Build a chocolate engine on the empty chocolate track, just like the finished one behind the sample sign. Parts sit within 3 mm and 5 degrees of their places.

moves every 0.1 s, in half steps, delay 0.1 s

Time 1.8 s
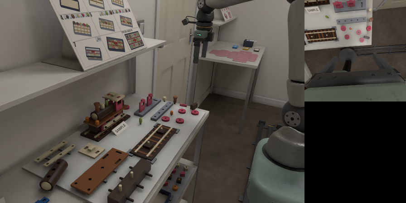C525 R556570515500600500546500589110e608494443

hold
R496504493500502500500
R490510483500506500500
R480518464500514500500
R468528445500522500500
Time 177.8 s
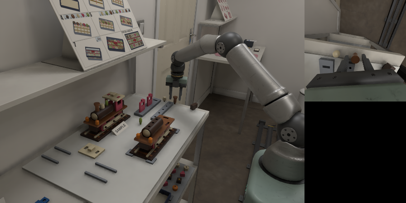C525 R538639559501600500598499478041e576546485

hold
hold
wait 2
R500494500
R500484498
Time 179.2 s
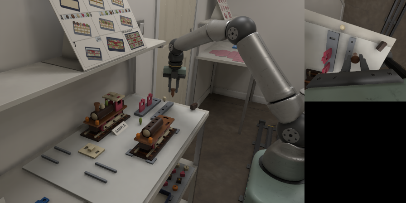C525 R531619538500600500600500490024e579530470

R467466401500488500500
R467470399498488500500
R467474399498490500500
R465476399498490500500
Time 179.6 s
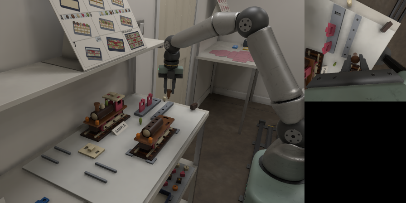C525 R524612516500600500600500499024e582521456

R465476399500488500500
R465480399500488500500
R468482397498490500500
R466484397498490500500
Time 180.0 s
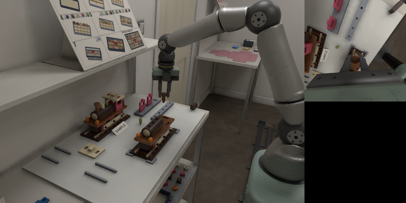C525 R516607494500600500600500508024e585516446

R466486397500488500500
R466490397500488500500
R466496397500488500500
R465500399500486500500
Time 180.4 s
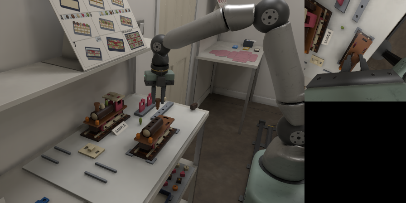C525 R509604471500600500599500516024e586513438

R468508406498486500500
R473516417498486500500
R481520442500488500500
R488516466500492500500
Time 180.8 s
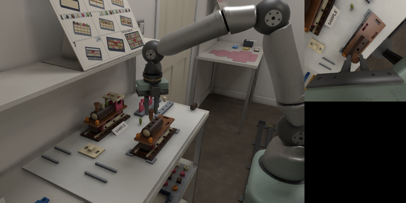C525 R502607451501600500596499527024e584514432

R493510486
R499504498500498500500
R502500500
hold
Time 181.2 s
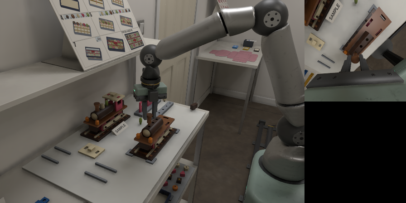C525 R501609448501600500596499530024e582514431

R500500500
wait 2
R500502500
R500504502
R501506502
R501508502500500502500
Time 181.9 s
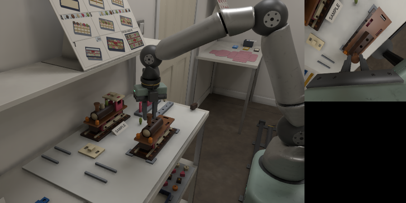C525 R501609448501600500596499530024e582514431

R502510500
R500510500
R498512500
R500514500
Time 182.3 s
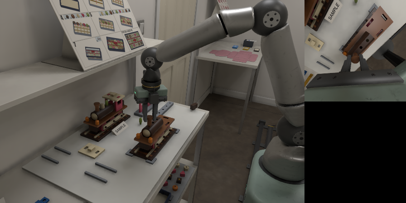C525 R501611449500600500596500530024e582514432

R500510500
R500506500
hold
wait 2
R500502500500500500510
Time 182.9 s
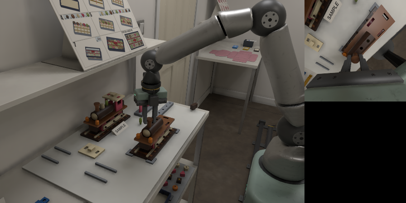C525 R501613449500600500596500530024e581515432

hold
R500500500
hold
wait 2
R500492500
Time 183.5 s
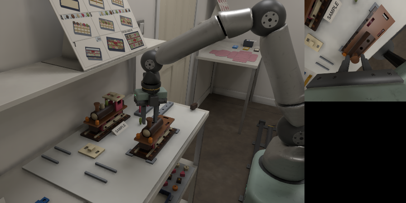C525 R501613449500600500596500530034e581515432

R500484500
R500470502500502500500
R501462506498506500500
R507472531496518499500
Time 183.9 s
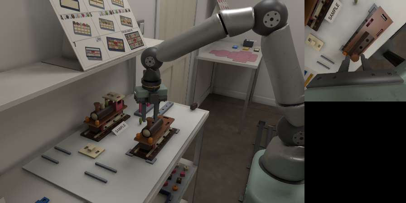C525 R501610449500600500596500529034e582514432

R514490559494530499500
R516506584492536498500
R519514597492536498503
R520522604494532499500
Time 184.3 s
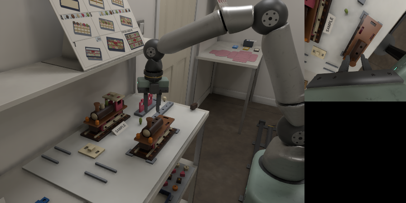C525 R504607460500600496600500510034e583514435

R520524604496530501500
R522524604496528501500
R522524604494528501500
R520526604496526501500
